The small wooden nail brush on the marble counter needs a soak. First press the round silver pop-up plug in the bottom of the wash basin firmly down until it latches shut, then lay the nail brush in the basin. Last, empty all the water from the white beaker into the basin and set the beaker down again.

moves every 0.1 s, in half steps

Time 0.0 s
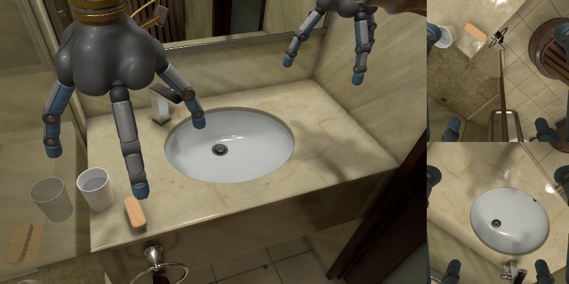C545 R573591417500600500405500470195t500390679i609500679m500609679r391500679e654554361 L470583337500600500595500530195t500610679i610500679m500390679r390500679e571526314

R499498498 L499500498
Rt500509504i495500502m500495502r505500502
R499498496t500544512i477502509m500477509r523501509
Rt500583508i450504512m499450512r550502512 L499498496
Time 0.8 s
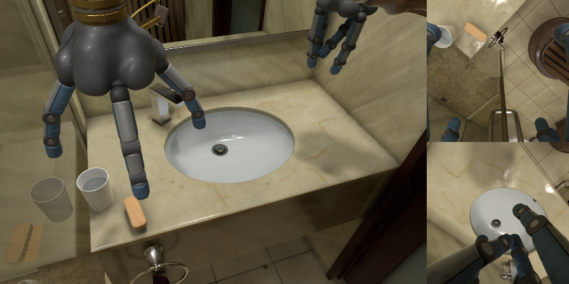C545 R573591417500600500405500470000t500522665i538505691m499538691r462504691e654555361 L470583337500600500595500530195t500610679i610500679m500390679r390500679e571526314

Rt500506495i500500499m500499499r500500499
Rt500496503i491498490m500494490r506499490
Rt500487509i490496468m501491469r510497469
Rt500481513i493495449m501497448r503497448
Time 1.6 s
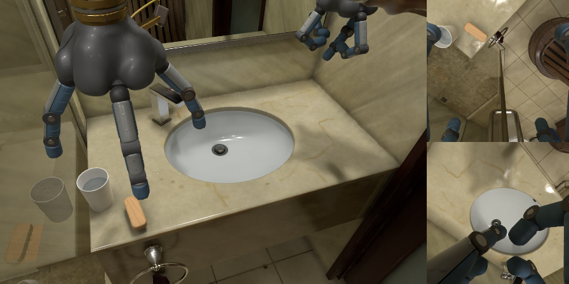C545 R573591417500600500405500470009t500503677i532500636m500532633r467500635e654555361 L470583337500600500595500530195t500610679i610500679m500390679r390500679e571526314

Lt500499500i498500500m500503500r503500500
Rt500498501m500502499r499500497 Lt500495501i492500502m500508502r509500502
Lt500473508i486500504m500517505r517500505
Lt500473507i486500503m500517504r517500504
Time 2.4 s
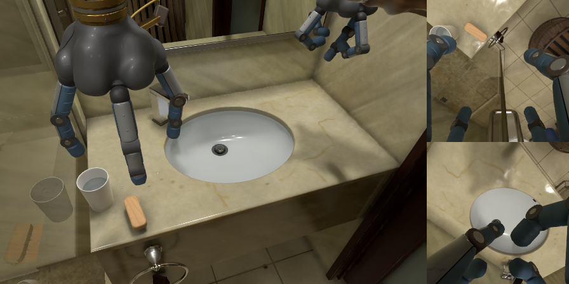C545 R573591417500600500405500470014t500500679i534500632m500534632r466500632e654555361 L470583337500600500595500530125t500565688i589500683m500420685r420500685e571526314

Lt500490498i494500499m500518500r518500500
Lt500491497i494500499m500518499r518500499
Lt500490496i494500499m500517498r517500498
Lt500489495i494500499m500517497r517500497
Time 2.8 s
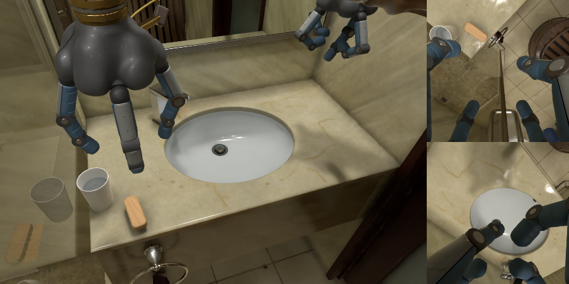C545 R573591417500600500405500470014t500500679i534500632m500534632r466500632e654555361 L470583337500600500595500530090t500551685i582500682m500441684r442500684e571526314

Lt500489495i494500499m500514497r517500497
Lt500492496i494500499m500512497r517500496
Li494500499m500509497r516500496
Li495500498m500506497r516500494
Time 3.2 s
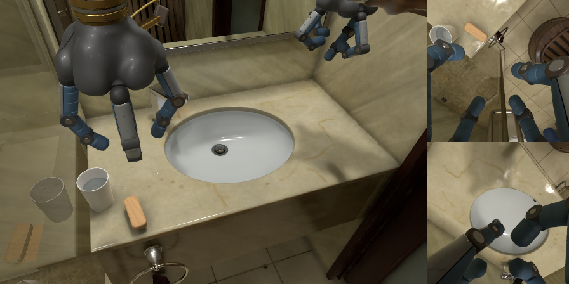C545 R573591417500600500405500470014t500500679i534500632m500534632r466500632e654555361 L470583337500600500595500530062t500540679i574500680m500458680r464500680e571526314

L497498495i495500498r516500494
Lr515500493
L497498495r515500493
Lr514500492
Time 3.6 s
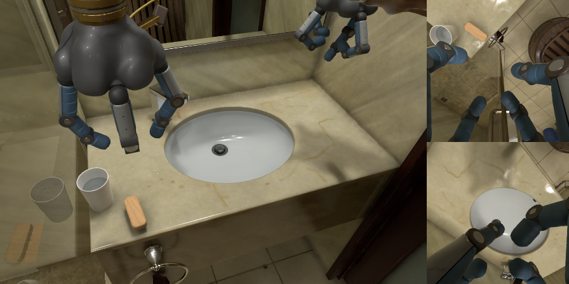C545 R573591417500600500405500470014t500500679i534500632m500534632r466500632e654555361 L470583337500600500595500530059t500540679i570500679m500460679r480500673e571526314

Lr514500491
R496500499502498501500 L499502498r513500491
R482514506504492499500e492490500 L494506500504498501500r513500490
R468532512509486498500e487474503 L490512506506498502500r512500489
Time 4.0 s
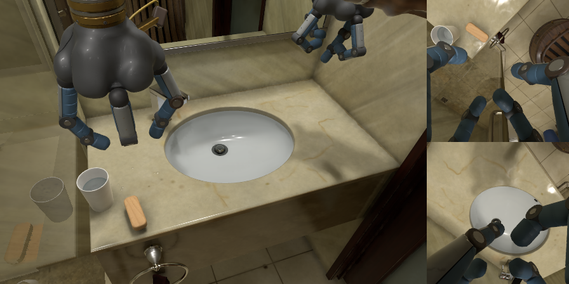C545 R572592418500600501405500467014t500500679i534500632m500534632r466500632e654554361 L470583337500600501595500531059t500540679i570500679m500460679r496500662e571526314

R451548520513480499500e476476504 L484520512508496502500r512500489
R441560528516474500500e466498503 L479528517511494505500r511500489
R436568530518472501500e455518505 L477534523513494506500r510500488
R436570530518470501500e454532502 L477536525515494506500r510500488
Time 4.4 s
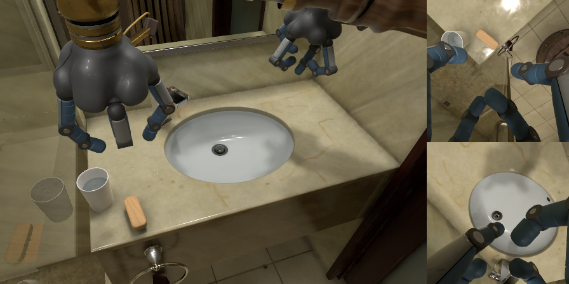C545 R558607426500599513414507449014t500500679i534500632m500534632r466500632e648552362 L465591343496600509594500535059t500539679i570500679m500460679r511500646e570529315

R436568530518470503500 L476536527515494506500r509500487
R434566530518470503500 L475536524515494506500r508500487
R436568530520470501500 L475538524517492507500r508500487
R434568530520470501500 L475536524517492507500r507500487
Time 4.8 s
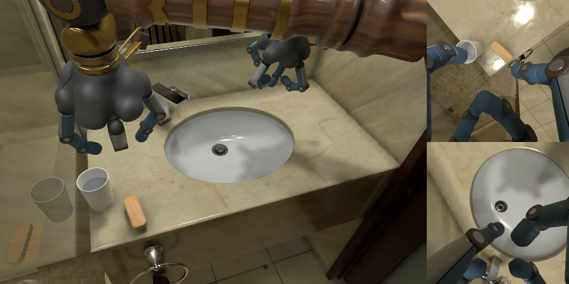C545 R544623434495597525428514432014t500500679i534500632m500534632r466500632e638559361 L460599350491598520592500540059t500539679i570500679m500460679r521500631e569535316

R436570530520470501500 L478534521513494506500r506500486e490518506
R436570530520472501500 L481528518511496505500r504500488e493514504
R436568530520472501500 L486520513509496505500r502500491e493518504
R436568530518470501500 L492512508508496502500r500500493e497520503
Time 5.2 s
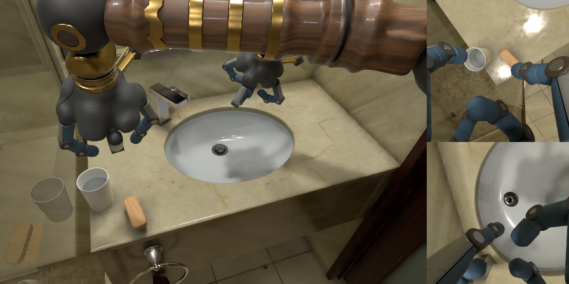C545 R531637441489593535443523421014t500500679i534500632m500534632r466500632e627567360 L456605354487596526590500543059t500539679i570500679m500460679r526500618e568539317

R438568529518470501500 L496506501r500500495e495508503
R441566528518472501500 L499502498e495508503
R453550523516478502500 Le498502501
R467536514512484503500
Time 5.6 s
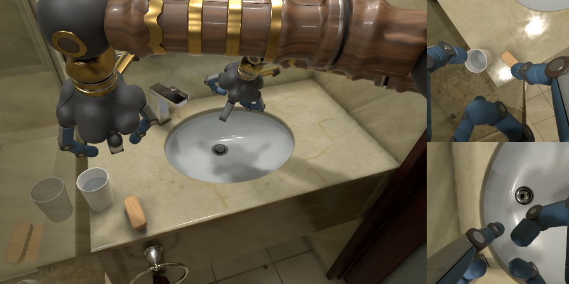C545 R518652448481589542461533414014t500500679i534500632m500534632r466500632e615573356 L455606354487595528590499544059t500539679i570500679m500460679r526500614e568539317

R484518506508492502500
hold
hold
hold
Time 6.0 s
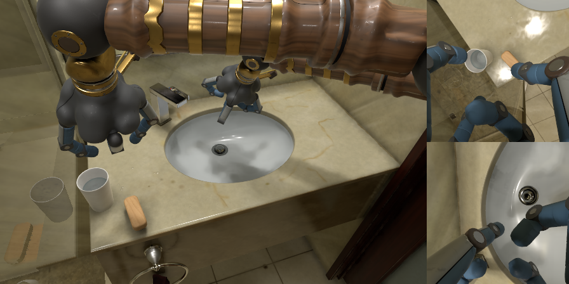C545 R516653449479587544463534414014t500500679i534500632m500534632r466500632e614575356 L455605354487595528590499544059t500539679i570500679m500460679r526500614e568539317

hold
hold
R499496496
R500496494
hold
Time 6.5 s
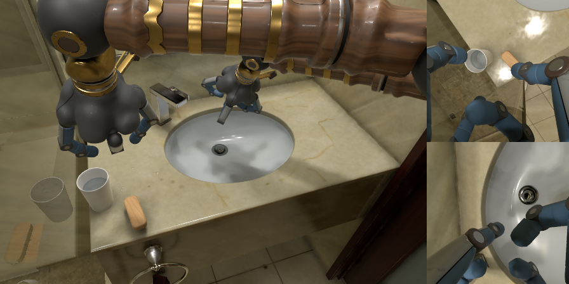C545 R516653449479587544463534414014t500500679i534500632m500534632r466500632e614575356 L455605354487595528590499544059t500539679i570500679m500460679r526500614e568539317

hold
hold
R501500496 L501502498
R501512496e487516494 L501512498e495522503
R501526498e486532496 L499528498e495536503
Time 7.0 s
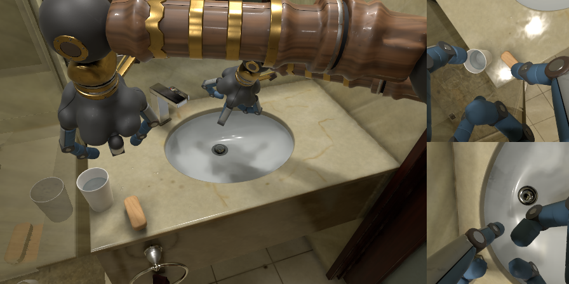C545 R516655449479587544463534414014t500500679i534500632m500534632r466500632e614576355 L455608354487595528590500544059t500539679i570500679m500460679r526500614e568541317

R499540498e486544496 L499540498e495546503
R501548498e486548496 L501548498e498552501
R501550498e487550494 L501552498e498554501
R501546496e487550494 L501548496e495552503
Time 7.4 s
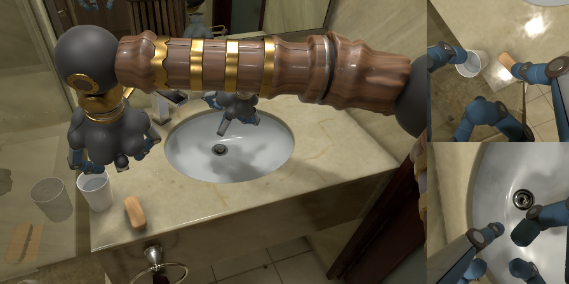C545 R516665449479587544463534414014t500500679i534500632m500534632r466500632e613586355 L455618354487595528590500544059t500539679i570500679m500460679r526500614e568551317

R501540496e489546495 L499540496e495548503
R501536496e488542497 L499536498e496544501
R501536498e488544497 L501538498e496544501
R501540498e488546497 L501542498e498548501
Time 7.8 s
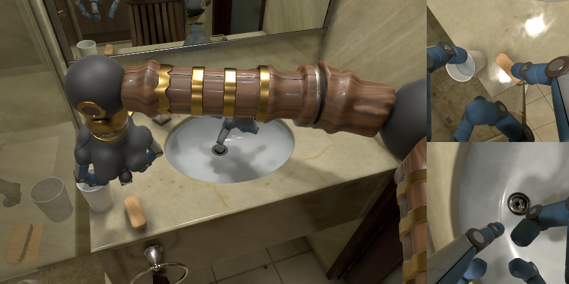C545 R516675449479587544463534414014t500500679i534500632m500534632r466500632e613596355 L455627354487595528590500544059t500539679i570500679m500460679r526500614e568561317

R501542496e488546497 L501542498e496548501
R501540498e488546497 L501542498e496546501
R501532498e490542497 L501534498e496542501
R501522496e492532498 L499522498e496534501
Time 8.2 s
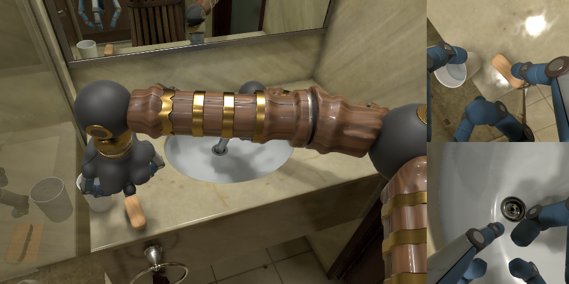C545 R516685449479587544463534414014t500500679i534500632m500534632r466500632e613606355 L455637354487595528590500544059t500539679i570500679m500460679r526500614e568570317

Re490516497 L499508498
hold
hold
hold
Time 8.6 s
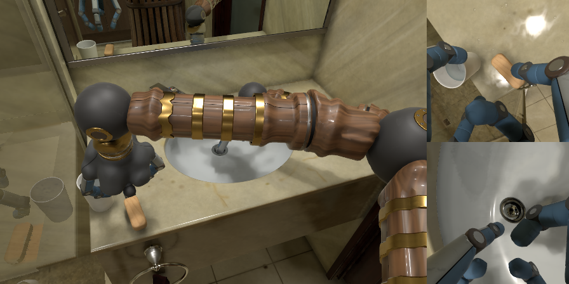C545 R516685449479587544463534414014t500500679i534500632m500534632r466500632e614607355 L455638354487595528590499544059t500539679i570500679m500460679r526500614e567572317

hold
R495516503 L501500498
R490534506
R488550507
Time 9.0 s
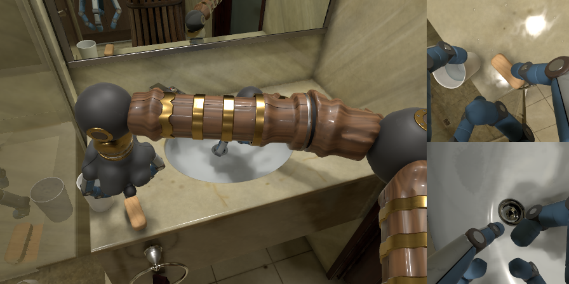C545 R515690450479588544463534414014t500500679i534500632m500534632r466500632e610609354 L455638354487595528590500544059t500539679i570500679m500460679r526500614e567572317

R487556509
R493556504
R498546499
R503534497
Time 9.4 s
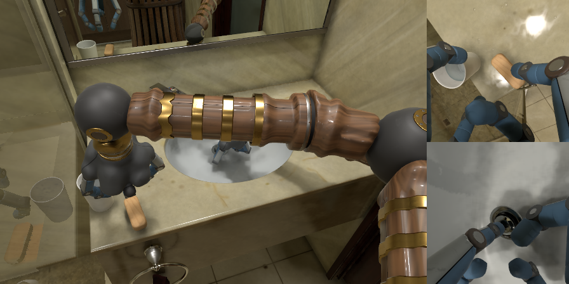C545 R513702452479588543463534414014t500500679i534500632m500534632r466500632e600614349 L455638354487595528590499544059t500539679i570500679m500460679r526500614e567572317

R503526495
R503524495
R503528495
R502522494
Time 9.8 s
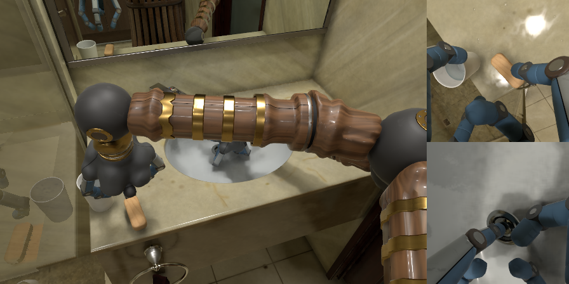C545 R513705452479587545463535414013t500502678i534500632m500534632r466500632e597616347 L456637354487595528590499544059t500539679i570500679m500460679r526500614e567572317

R502522492t500497502
hold
Rt500496502
L500504500
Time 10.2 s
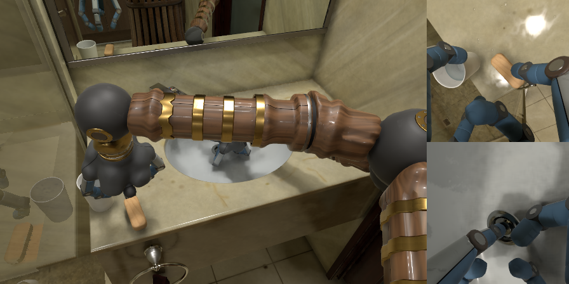C545 R513705452479587545463535414012t500502677i534500632m500534632r466500632e596616347 L455638354487595528590499544059t500539679i570500679m500460679r526500614e567572317

R502512494t500495503 L500520500
R501500496t500494503 L500540500500498500500
R501484498t500494503 L501560502
R503466497498500499500 L502572501499496502500e504542499
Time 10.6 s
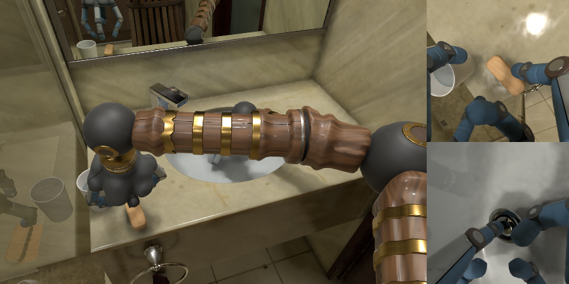C545 R513704452479587544463535414016t500499679i534500632m500534632r466500632e597615347 L455647355487595527589499545059t500539679i570500679m500460679r526500614e567578317

R504440493494500498500t500499500 L502572499e502542499
R506418487490500497500t500503499 L503568497502498501500e498544499
R505414483487498494500 L501556496502498501500e498538499
R504418486487498494500t500502499 L501542496e498526499
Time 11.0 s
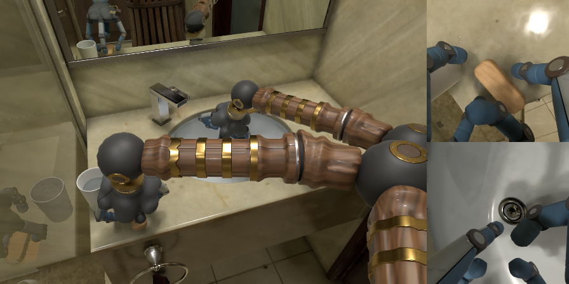C545 R514689451482590539464530412016t500499680i534500632m500534632r466500632e601608351 L455662355485595527588500547059t500539679i570500679m500460679r526500614e568586317

R501434488489500495500 L501520498
R503454488491500495500
R502474492
L501498498
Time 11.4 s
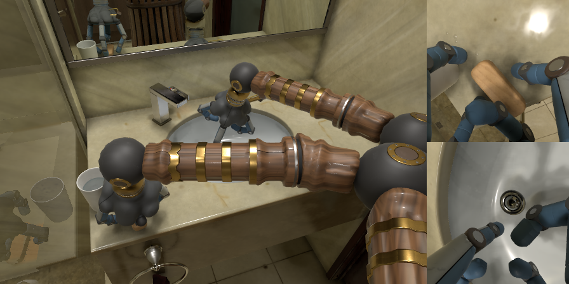C545 R514679449484593533465526410015t500500679i534500632m500534632r466500632e599601352 L456665355485595527588500547059t500539679i570500679m500460679r526500614e568587317

hold
hold
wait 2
R503496495
L502498499
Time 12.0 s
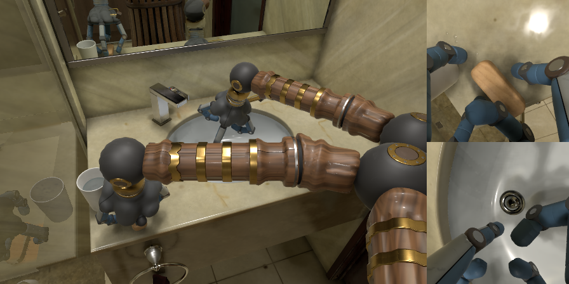C545 R514679449484593533465526410015t500500679i534500632m500534632r466500632e599601352 L456665355485595527588500547059t500539679i570500679m500460679r526500614e568587317

hold
hold
hold
L499504498
L499506498
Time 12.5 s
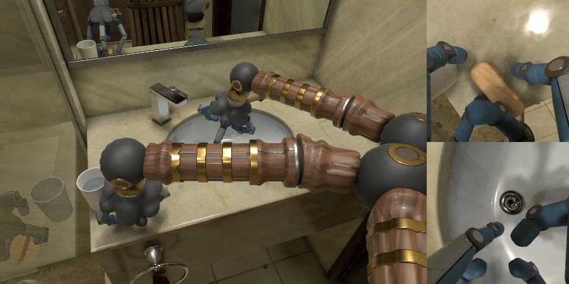C545 R514679449484593533465526410015t500500679i534500632m500534632r466500632e599601352 L456665355485595527588500547059t500539679i570500679m500460679r526500614e568588317

hold
hold
hold
Lt500491503m500507501
hold
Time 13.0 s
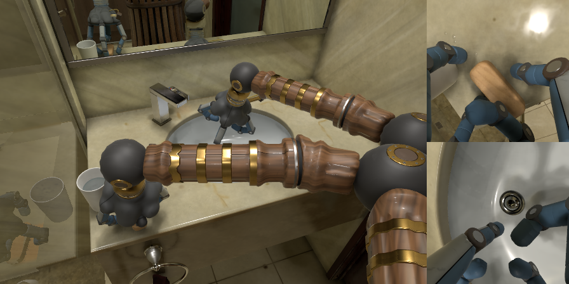C545 R514679449484593533465526410015t500500679i534500632m500534632r466500632e599601352 L456666355485595527588500547053t500535681i570500679m500463679r526500614e568588317

Lt500490502m500507501
Lt500490501m500507501
Lt500490501m500507501
Lt500489499m500507500
